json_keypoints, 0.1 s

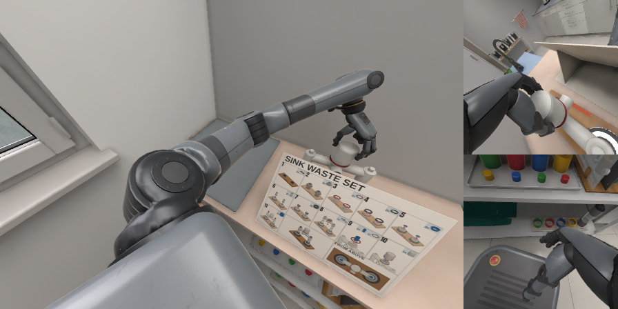R 190 -65 478, -37 37 -85, 90 -9 -43, 96, tips 17 -13 122, 29 106 123, 6 107 125, -18 107 121. L 682 146 1072, 1 1 -100, -6 100 1, 67, tips 17 -6 124, 27 -88 125, 6 -89 125, -14 -43 57. Base. Head 54 46. Camera 98 65 1465, 41 56 -72, 81 -59 0
{"right": {"points": [234.7, -110.0, 579.9, 138.1, -60.0, 502.8, 242.4, -70.2, 452.9], "thumb": [16.9, -12.7, 121.9], "index": [29.1, 106.0, 123.5], "middle": [5.6, 107.1, 124.6], "ring": [-18.0, 106.9, 121.1]}, "left": {"points": [680.7, 145.4, 1191.9, 679.0, 189.4, 1072.2, 684.3, 103.1, 1071.6], "thumb": [16.7, -5.7, 123.5], "index": [27.4, -88.4, 124.7], "middle": [5.6, -89.1, 124.6], "ring": [-13.5, -42.6, 56.6]}, "base": [0.0, 0.0, 0.000], "head": [0.943, 0.800]}

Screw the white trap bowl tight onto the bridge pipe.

{"right": {"points": [234.5, -109.6, 580.1, 137.9, -59.7, 502.9, 242.2, -69.9, 453.1], "thumb": [16.8, -12.7, 121.9], "index": [29.1, 105.9, 123.5], "middle": [5.6, 107.0, 124.6], "ring": [-18.0, 106.8, 121.1]}, "left": {"points": [678.9, 146.1, 1193.3, 656.2, 188.0, 1073.2, 702.8, 104.4, 1073.4], "thumb": [16.8, 0.1, 123.5], "index": [27.3, -92.8, 124.7], "middle": [5.6, -92.2, 124.6], "ring": [-13.5, -41.1, 61.1]}, "head": [0.940, 0.799]}
